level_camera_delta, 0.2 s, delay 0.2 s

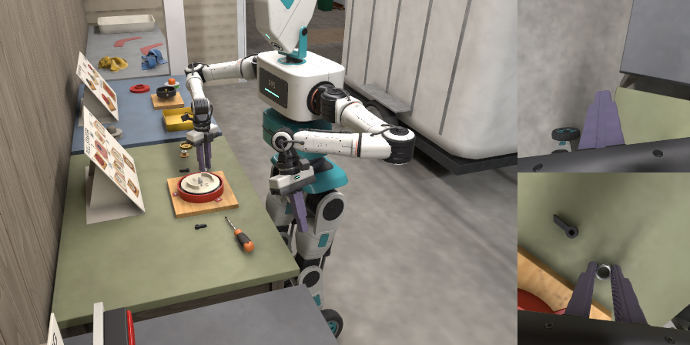R -218 867 1565, 0 100 0, 66 0 75, 23. L 125 766 1023, 22 93 -30, -80 0 -60, 0. Base. Camera 1745, 0 50 87, 100 0 0

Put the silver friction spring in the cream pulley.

R500432475500501500490 L417506542510554504526 B500500500
